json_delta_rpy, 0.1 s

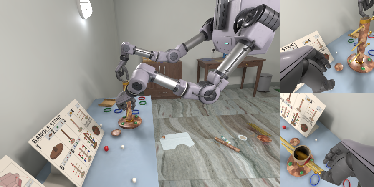R 672 -160 1078, -34 0 -94, 94 10 -34, 19, tips 15 30 124, 22 63 125, 5 64 125, -11 40 66, -27 37 60. L 615 187 1020, -10 -33 -94, -94 34 -2, 30, tips 15 -24 124, 23 -70 125, 5 -70 126, -11 -40 66, -27 -38 60. Base. Camera 498 920 1380, 6 -93 -36, -100 -4 -7

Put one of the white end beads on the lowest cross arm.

{"left": {"position": {"x": -1.6, "y": 16.9, "z": -16.1}, "rotation": {"roll": 1.9, "pitch": -0.3, "yaw": 1.6}}}
